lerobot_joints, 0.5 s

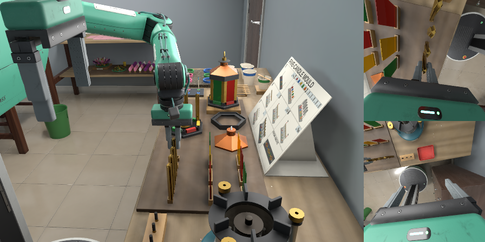R joints 125 67 -101 130 -67 98 -118, 404 -298 433, 0 0 -100, 0 -100 0, 110. L joints 74 30 -95 107 73 -81 -10, 502 72 124, 0 0 -100, -100 1 0, 13. Torso joints 731. Base. Camera 594 -660 575, -8 89 -45, 100 7 -3
{"right_j1.pos": 124.7, "right_j2.pos": 67.5, "right_j3.pos": -101.3, "right_j4.pos": 129.5, "right_j5.pos": -66.7, "right_j6.pos": 97.7, "right_j7.pos": -117.7, "right_grip.pos": 100, "left_j1.pos": 74.4, "left_j2.pos": 29.6, "left_j3.pos": -95.5, "left_j4.pos": 107.5, "left_j5.pos": 72.6, "left_j6.pos": -81.4, "left_j7.pos": -10.5, "left_grip.pos": 11, "t1.pos": 731.3, "forward.pos": 0.0, "left.pos": 0.0, "turn_left.pos": 0.0}

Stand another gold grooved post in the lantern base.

{"right_j1.pos": 124.8, "right_j2.pos": 67.4, "right_j3.pos": -101.2, "right_j4.pos": 129.5, "right_j5.pos": -66.5, "right_j6.pos": 97.7, "right_j7.pos": -117.6, "right_grip.pos": 100, "left_j1.pos": 79.6, "left_j2.pos": 38.5, "left_j3.pos": -93.5, "left_j4.pos": 115.3, "left_j5.pos": 77.6, "left_j6.pos": -84.1, "left_j7.pos": -17.7, "left_grip.pos": 0, "t1.pos": 730.4, "forward.pos": 0.0, "left.pos": 0.1, "turn_left.pos": 0.0}
